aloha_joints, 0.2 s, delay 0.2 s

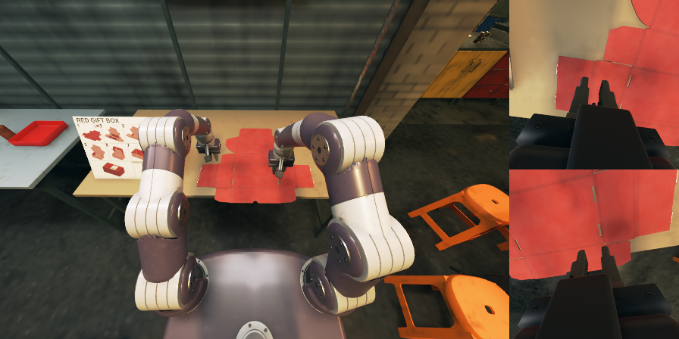R joints -13 13 30 91 -4 37 16, 475 -103 122, 16 0 -99, -1 -100 0, 25. L joints 1 40 12 78 1 40 -2, 583 200 89, 19 0 -98, -1 -100 0, 20. Torso joints 637. Base. Head 0 51. Camera 18 0 706, 62 0 -78, 0 -100 0
[0.023, 0.693, 0.204, 1.358, 0.010, 0.695, -0.038, 0.21, -0.225, 0.225, 0.525, 1.594, -0.067, 0.642, 0.283, 0.27, 0.637, 0.000, 0.000, 0.000, -0.002, 0.899]

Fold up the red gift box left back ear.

[0.033, 0.773, 0.222, 1.292, 0.026, 0.546, -0.061, 0.00, -0.250, 0.553, 0.460, 1.264, -0.129, 0.589, 0.357, 0.00, 0.636, 0.000, 0.000, 0.000, -0.003, 0.898]
